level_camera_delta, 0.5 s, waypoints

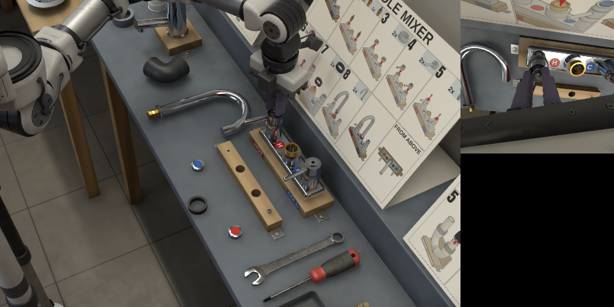R 95 981 933, 0 100 0, 73 1 -68, 15. Base. Camera 1108, 0 77 64, 100 0 0

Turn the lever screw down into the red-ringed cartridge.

R499500499501361500500 B500500500
